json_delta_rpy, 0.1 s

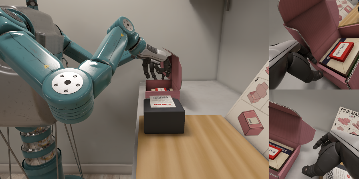R 541 -156 983, 19 41 -89, 95 -29 7, 39, tips 15 10 124, 15 84 125, 6 44 74. L 639 128 902, 8 -33 -94, -74 61 -27, 14, tips 15 -26 124, 15 -68 125, 6 -44 75. Base. Camera 345 -780 1118, 16 95 -28, 98 -17 -4

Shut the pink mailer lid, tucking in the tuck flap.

{"right": {"position": {"x": 19.5, "y": -4.3, "z": -3.4}, "rotation": {"roll": 1.6, "pitch": 0.5, "yaw": 0.0}}, "left": {"grip": 0.18}}
